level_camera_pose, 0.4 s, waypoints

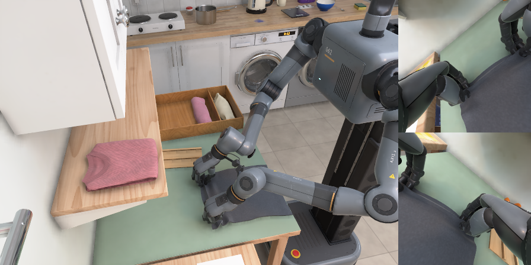R -19 861 721, -2 100 -4, -98 -3 -18, 0, tips 18 42 122, 25 59 125, 6 57 123, -14 43 56. L 17 860 563, -3 100 3, 98 2 19, 1, tips 17 -40 122, 24 -58 125, 6 -57 124, -14 -42 56. Base. Camera 1699, -3 64 77, 100 5 0
R495715430498600496402497482000t500500500i500500500m500500500r500500500 L504715391497600503598502519001t500500500i500500500m500500500r500500500 B500500500

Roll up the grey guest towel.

R495713430498600497402498482000t501513495i499491497m500493497 L504713390497600503598502518000t501487495i499509496m500507497
